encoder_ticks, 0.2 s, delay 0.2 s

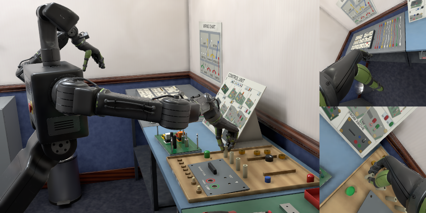R joints 79 38 -90 82 53 -59 55, 622 -198 48, -1 -2 -100, 100 0 -1, 7, tips 16 34 125, 24 57 126, 6 57 126, -9 41 62, -21 40 56. L joints 108 104 -65 117 86 -99 29, 300 501 321, -1 0 -100, -94 -35 1, 96, tips 15 12 123, 21 -106 124, 4 -106 125, -13 -107 122, -28 -104 102. Torso joints 359. Base. Camera -176 -1339 579, 40 88 -25, 90 -42 -5
2947,2481,1028,2980,2646,1378,2669,7,16,34,125,24,57,126,6,57,126,-9,41,62,-21,40,56,3280,3232,1309,3381,3026,924,2382,96,15,12,123,21,-106,124,4,-106,125,-13,-107,122,-28,-104,102,359,0,0,2048

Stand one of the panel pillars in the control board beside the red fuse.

2951,2481,1029,2980,2650,1374,2666,0,16,44,122,23,53,124,6,51,124,-10,41,60,-21,40,53,3280,3232,1309,3381,3026,924,2382,96,15,12,123,21,-106,124,4,-106,125,-13,-107,122,-28,-104,102,359,0,0,2048
